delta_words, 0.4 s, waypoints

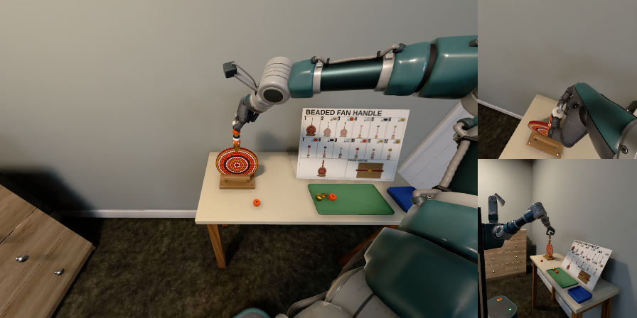R -12 281 473, -43 91 0, 3 1 100, 9, tips 17 29 106, 18 63 108, 7 43 70, -10 40 62, -21 39 56. Base. Head -25 42. Camera 554, 0 67 74, 100 0 0

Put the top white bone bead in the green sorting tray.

R up 47 away 1 tipaway 0 close 9t500504498i501494498m500500496r500500496l500501497 B500500500 E501500
